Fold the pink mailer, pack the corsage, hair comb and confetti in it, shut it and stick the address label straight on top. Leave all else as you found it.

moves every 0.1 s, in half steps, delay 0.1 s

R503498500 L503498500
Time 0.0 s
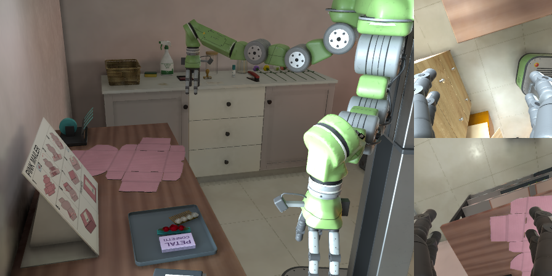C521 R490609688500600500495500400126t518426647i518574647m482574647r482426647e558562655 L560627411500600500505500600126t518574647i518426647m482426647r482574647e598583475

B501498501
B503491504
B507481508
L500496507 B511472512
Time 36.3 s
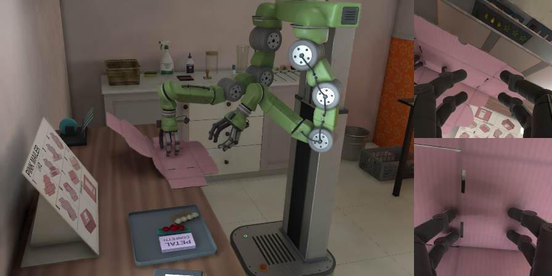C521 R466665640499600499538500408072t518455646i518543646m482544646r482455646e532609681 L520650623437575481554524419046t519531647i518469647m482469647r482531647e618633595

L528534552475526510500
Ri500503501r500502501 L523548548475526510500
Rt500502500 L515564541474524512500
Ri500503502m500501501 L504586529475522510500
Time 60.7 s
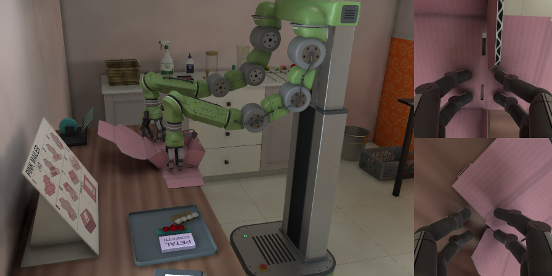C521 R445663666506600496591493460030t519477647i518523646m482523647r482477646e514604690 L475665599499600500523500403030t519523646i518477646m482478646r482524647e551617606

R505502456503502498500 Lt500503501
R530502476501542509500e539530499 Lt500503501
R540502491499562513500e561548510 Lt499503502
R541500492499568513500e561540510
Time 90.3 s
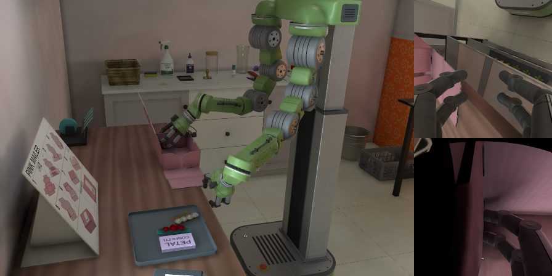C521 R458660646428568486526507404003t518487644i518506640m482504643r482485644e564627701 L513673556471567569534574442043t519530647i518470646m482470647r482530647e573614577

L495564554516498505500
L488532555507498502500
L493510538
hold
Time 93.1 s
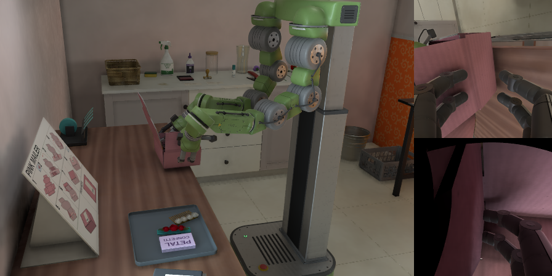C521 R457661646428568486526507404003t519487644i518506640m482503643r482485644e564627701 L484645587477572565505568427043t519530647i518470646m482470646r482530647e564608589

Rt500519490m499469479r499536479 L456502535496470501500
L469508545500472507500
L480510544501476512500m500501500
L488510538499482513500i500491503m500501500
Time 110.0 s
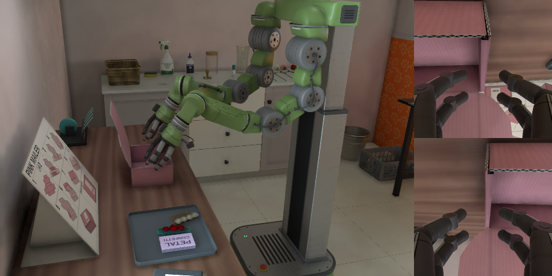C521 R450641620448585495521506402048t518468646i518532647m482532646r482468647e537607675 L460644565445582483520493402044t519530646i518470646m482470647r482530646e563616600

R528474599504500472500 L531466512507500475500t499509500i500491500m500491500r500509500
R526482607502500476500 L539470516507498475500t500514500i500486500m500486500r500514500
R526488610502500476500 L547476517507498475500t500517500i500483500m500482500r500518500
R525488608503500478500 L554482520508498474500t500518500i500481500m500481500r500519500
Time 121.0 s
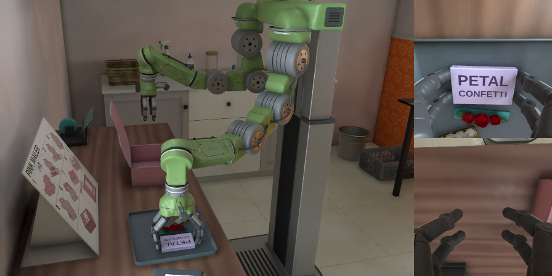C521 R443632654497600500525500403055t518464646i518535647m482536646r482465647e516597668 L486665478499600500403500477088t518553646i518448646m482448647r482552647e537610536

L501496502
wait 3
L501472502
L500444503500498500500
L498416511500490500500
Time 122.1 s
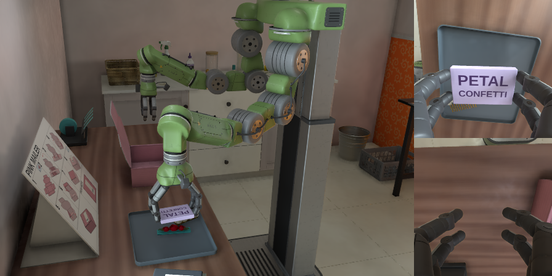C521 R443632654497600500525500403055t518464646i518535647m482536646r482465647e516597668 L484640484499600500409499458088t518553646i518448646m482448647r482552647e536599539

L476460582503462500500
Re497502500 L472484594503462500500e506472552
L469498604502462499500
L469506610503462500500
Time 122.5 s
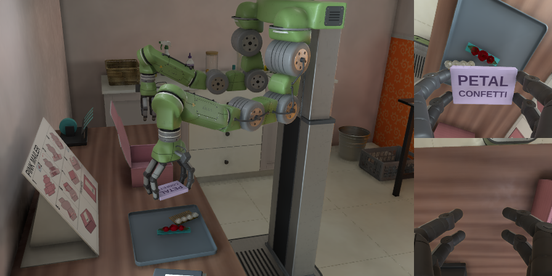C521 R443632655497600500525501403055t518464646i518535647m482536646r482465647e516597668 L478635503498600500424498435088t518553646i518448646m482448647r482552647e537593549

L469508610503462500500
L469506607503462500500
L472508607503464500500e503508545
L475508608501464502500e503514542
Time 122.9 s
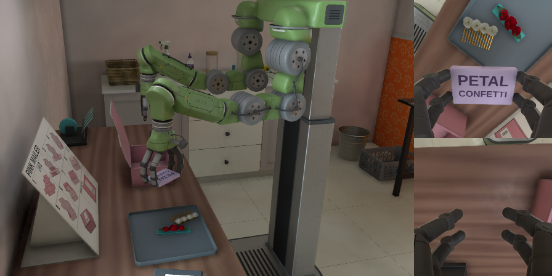C521 R443632655497600500525500403055t518464646i518535647m482536646r482465647e516597668 L472636522498600500442499419088t518553646i518448646m482448647r482552647e538593558

L477506608501462502500e501514539
L479506610503462500500e499514536
L480508609503464500500e498510534
Re497498500 L479508607503464500500e495510534
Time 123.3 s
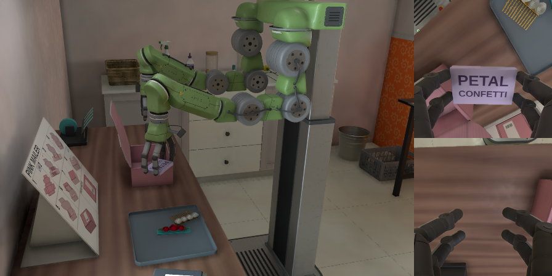C521 R443632655497600500525500403055t518464646i518535647m482536646r482465647e516597668 L466639548497600499469499405088t518553646i518448646m482448647r482552647e539597569

L476506606503462500500e489506533
L475506608503462500500
L473504606501462502500
L473504606501462502500
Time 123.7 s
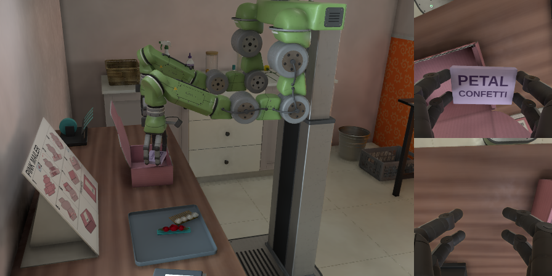C521 R443632655497600500525500403055t518464646i518535647m482536646r482465647e516597668 L461640568497600499493499400088t518553646i518448646m482448647r482552647e538597574

L474504603501464502500
L478504585501470502500
L484502563501478502500
L493500535504488502500
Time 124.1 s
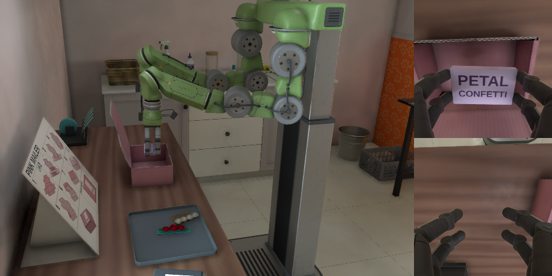C521 R443632655497600499525500403055t518464646i518535647m482536646r482465647e516597668 L455641589497600498518499402088t518553646i518448646m482448647r482552647e532594582

hold
L502500499501500502500
hold
L502498499
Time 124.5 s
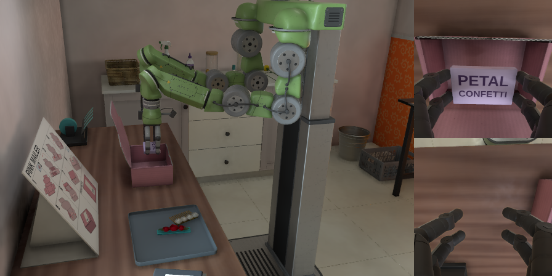C521 R443632655497600499525500403055t518464646i518535647m482536646r482465647e516597668 L455641591496600499520500402088t518553646i518448646m482448647r482552647e532594583

hold
hold
L503500498
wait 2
L503498498
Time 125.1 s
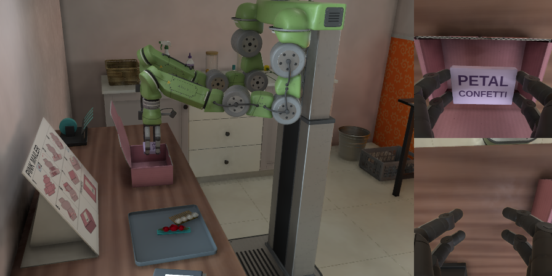C521 R443632655497600499525500403055t518464646i518535647m482536646r482465647e516597668 L455641590496600499520500402088t518553646i518448646m482448647r482552647e532594582

hold
hold
L503514500
L503532500
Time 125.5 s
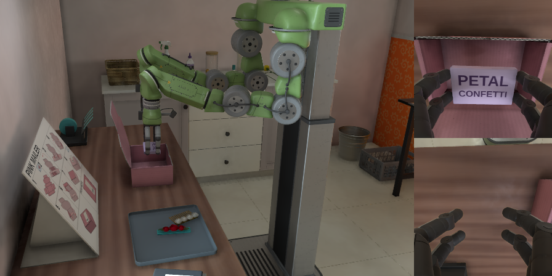C521 R443632655497600499525500403055t518464646i518535647m482536646r482465647e516597668 L455641590496600499520500402088t518553646i518448646m482448647r482552647e533595582

L503550500
L500558500500500500500
L502566499
L502564499
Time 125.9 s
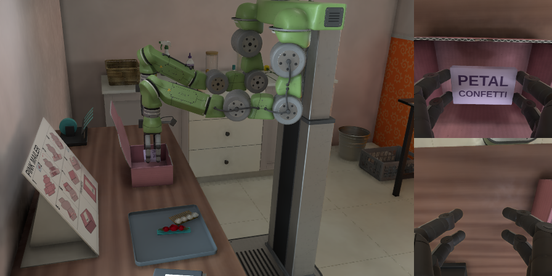C521 R443632655497600499525500403055t518464646i518535647m482536646r482465647e516597668 L455653590497600499520500402088t518553646i518448646m482448647r482552647e533601582

L503550500
L503534500
L503522500
L502514499t500496501i500507501m500506501r500494500
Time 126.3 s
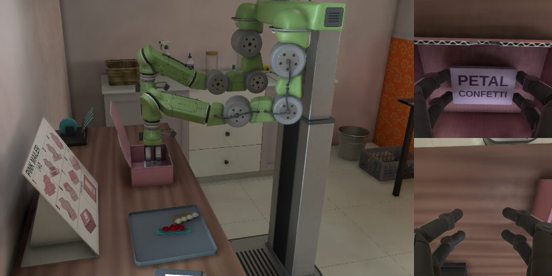C521 R443632655497600499525500403055t518464646i518535647m482536646r482465647e516597668 L455663590497600499520500402088t518553646i518448646m482448647r482552647e534604582

L502510499t500499500i500502500m500502500r500498500
L502508499500500500500t500501500i500499500m500499500r500501500
Lt500501500i500499500m500499500r500501500
Lt500502500i500498500m500498500r500502500
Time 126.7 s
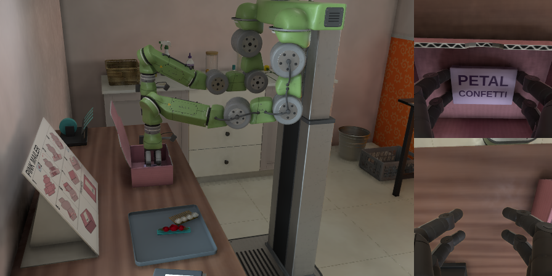C521 R443632655497600499525500403055t518464646i518535647m482536646r482465647e516597668 L455665590497600499520500402090t518554646i518448646m482447647r482553647e534605582

L503498500t500503500i500498500m500497500r500502500
Lt500505500i500493500m500494500r500506500
Lr500505500
Lt500503500
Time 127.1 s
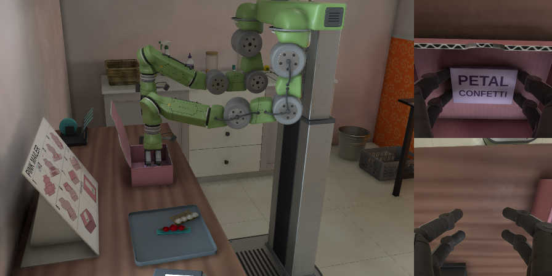C521 R443632655497600499525500403055t518464646i518535647m482536646r482465647e516597668 L455665590497600499520500402096t518557647i518445646m482444647r482556647e534605582

hold
hold
hold
L502474499
L503448500t500494500i500503500m500502500r500498500
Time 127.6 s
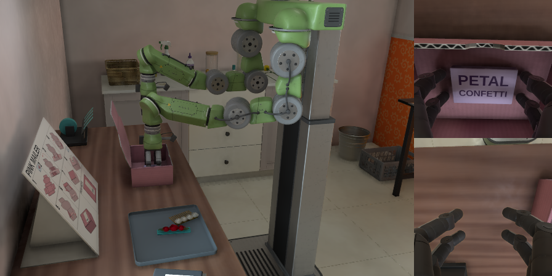C521 R443632655497600499525500403055t518464646i518535647m482536646r482465647e516597668 L455665590497600499520500402104t518560647i518440646m482441647r482559647e534605582

L503420500t500489500i500509500m500508500r500492500
L508404497t500486500i500513500m500511500r500488500
L512404479500498500500t500491500i500513500m500511500r500488500e498458494
L520418456500494497500i500513500m500511500r500488500e504470485
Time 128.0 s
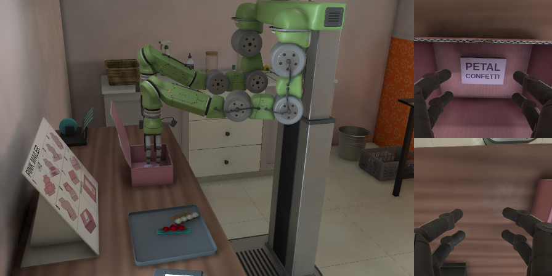C521 R443632655497600499525500403055t518464646i518535647m482536646r482465647e516597668 L456645589496600499520500402080t518547647i518451646m482450647r482549647e534597582

L523450426500490497500t500498500i500512500m500512500r500488500e507490475
L525480405500490497500t500497500i500512500m500512500r500488500e512504469
L527500394500488497500t500494500i500512500m500512500r500488500e515508467
Re497498500 L528502393500488500500t500492500i500511500m500512500r500489500e515508467
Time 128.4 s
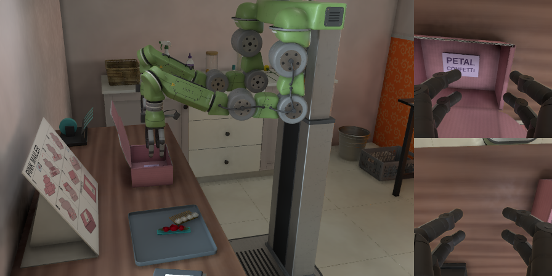C521 R443632655497600499525500403055t518464646i518535647m482536646r482465647e516597668 L460639574497600499526500404065t518544647i518463646m482462647r482538647e536596578

L528500396500488500500t500490500i500505500m500505500r500495500e511504467
L528498396499488498500t500488500i500504500m500505500r500495500e505500466
Re497498500 L525494395499488498500t500498499i500504499m500504499r500496499e500500466
L523494396499488498500t500496499i500510498m500511498r500489498
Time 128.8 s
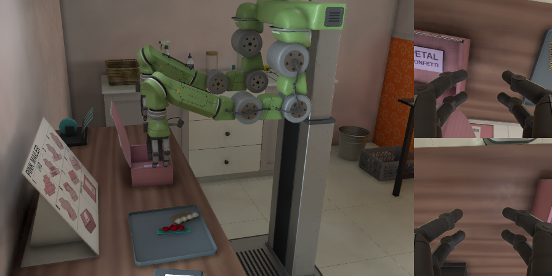C521 R443632655497600499525500403055t518464646i518535647m482536646r482465647e516597668 L466639548498600500536501407044t518531647i518471646m482470647r482529647e539597569

L525492398499488498500t500497500i500501500m500502500r500499500
L530492399499486498500i500502500m500503500r500497500
L544492404499486498500t500500501i500496501m500496501r500504501
L556494410499488498500t500499500
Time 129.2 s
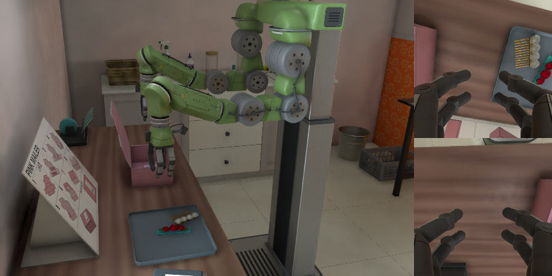C521 R443632655497600499525500403055t518464646i518535647m482536646r482465647e516597668 L472637527499600500545501411038t518529647i518475646m482475646r482525646e539595561

L568500420499488498500t500499500
L574510429497486500500
L570536439499486498500
L555558453499488498500
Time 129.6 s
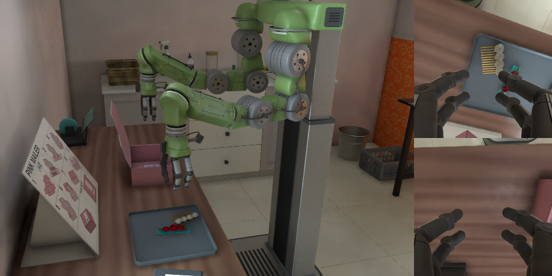C521 R443632655497600499525500403055t518464646i518535647m482536646r482465647e516597668 L487640511499600500553500415040t518528647i518473646m482472647r482527647e546598557

L538566470499490498500
L520556483500492500500
L508532494
hold
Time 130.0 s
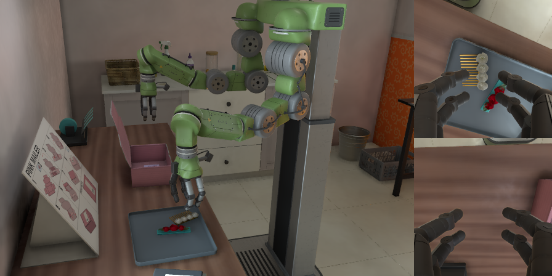C521 R443632654497600500525500403055t518464646i518535647m482536646r482465647e516597668 L492652506500600501558501418040t518528647i518473646m482472647r482527647e549604557

L502498503
hold
L501500502t500497500i500502500m500502500r500498500
L501508502t500497499i500504499m500505499r500495499
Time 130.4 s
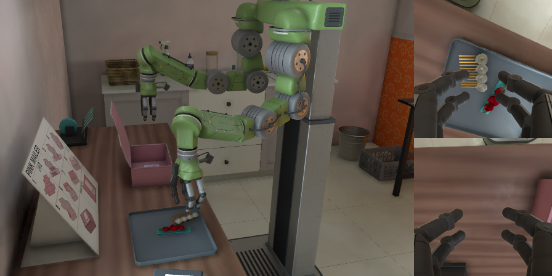C521 R443632655497600500525500403055t518464646i518535647m482536646r482465647e516597668 L492652507500600500558500418039t518528647i518473646m482472647r482527647e549605557

L500516503t500498500i500501500m500502500r500498500
L501526504499498498500t500498499i500503499m500504499r500496499
L502532506t500500501i500499501m500499501r500501501
L502536503498500501500m500499500r500501500
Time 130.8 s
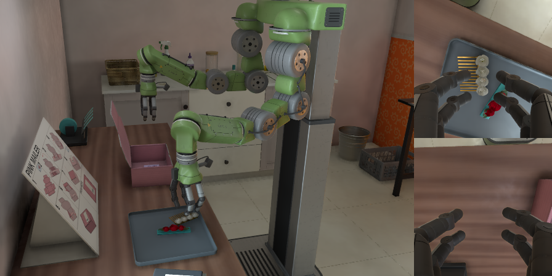C521 R443632655497600500525500403055t518464646i518535647m482536646r482465647e516597668 L492657507501600500558499419034t518525646i518476646m482476646r482524646e549607557

L502536503i500499501
L503530500r500501500
L501522502
L501510502
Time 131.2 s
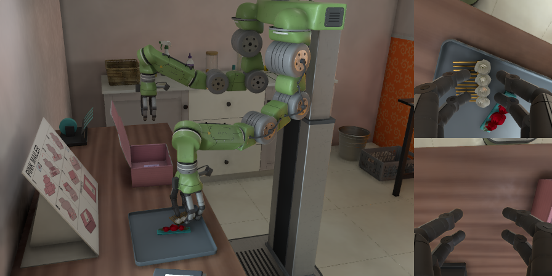C521 R443632655497600500525500403055t518464646i518535647m482536646r482465647e516597668 L492664507500600500558499419035t518526647i518474647m482474646r482525646e550610558

hold
hold
Lt500496499i500503500m500502500r500497500
Lt500494499i500505500m500504500r500495500
Lt500494500
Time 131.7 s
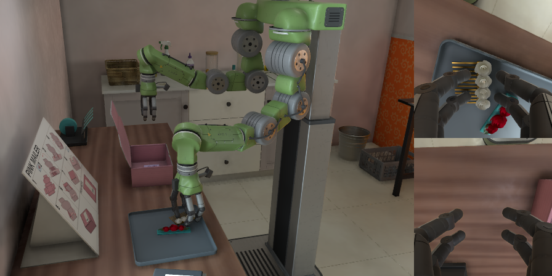C521 R443632655497600500525500403055t518464646i518535647m482536646r482465647e516597668 L492664507500600500558500419030t518523646i518476647m482476646r482523646e550611558

Lt500496500i500505500m500504500r500495500
Lt500496500i500505500m500504500r500495500
Lt500495500i500505500m500504500r500495500
Li500505500m500504500r500495500
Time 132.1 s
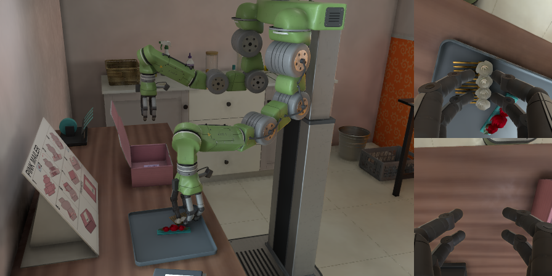C521 R443632655497600500525500403055t518464646i518535647m482536646r482465647e516597668 L492664507500600500558500419019t518517646i518482646m482480646r482518647e550611558

Lt500495500i500505500m500504500r500495500
Lt500499500i500501500m500501500r500499500
Lt500496498i500506498m500505498r500495498
Lt500494497i500509496m500509497r500492496
Lm500508497
Li500508497r500493497
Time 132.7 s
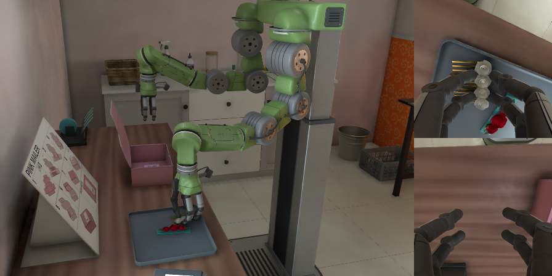C521 R443632655497600500525500403055t518464646i518535647m482536646r482465647e516597668 L492665507500600500558500419015t518515646i518485646m482483646r482515646e550611558

Lt500496498i500506498m500506498r500495498
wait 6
L501474502
L500444503
L496414505500502500500
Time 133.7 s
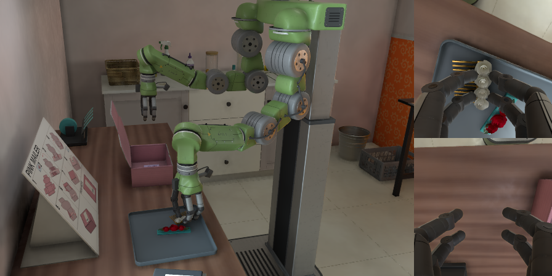C521 R443632655497600500525500403055t518464646i518535647m482536646r482465647e516597668 L492661507500600499558500419015t518515646i518485646m482483646r482515646e550608558

L491398511500506500500
L478394524500510500500t500495499m500507498r500494498
L463406537500514500500i500507498r500493498e473450500
Re497498500 L442442552500514500500e462476503
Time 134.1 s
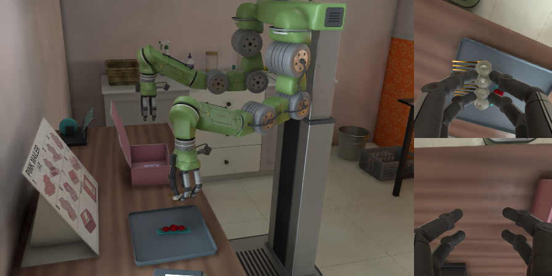C521 R443632655497600500525500403055t518464646i518535647m482536646r482465647e516597668 L488641511500600499554499416015t518515646i518485646m482483646r482515646e546597558

L426478569500514500500
L427502583501514502500
L436506592501512502500
L454510600501512502500
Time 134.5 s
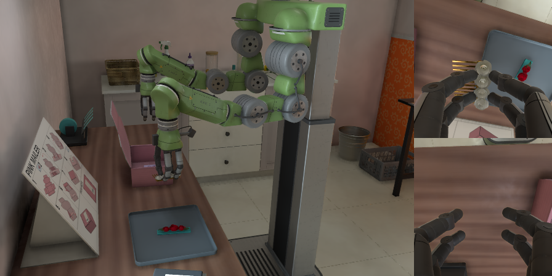C521 R443632655497600500525500403055t518464646i518535647m482536646r482465647e516597668 L473637526499600499545499411015t518515646i518484646m482482646r482515646e539596562

L467508608500512503500
L475508612500512503500
L479506610501512502500
L477504611501512502500
